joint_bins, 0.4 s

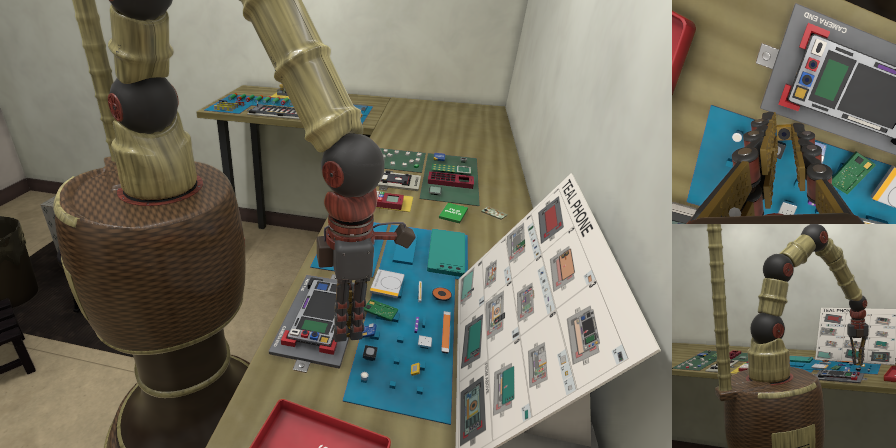R joints 70 17 34 91 0 38 129, 218 -524 66, 0 0 -100, 34 94 0, 14. Torso joints 209. Camera -65 -991 577, 42 75 -51, 88 -48 2

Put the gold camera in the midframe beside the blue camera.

133 120 135 141 131 115 184 19 128
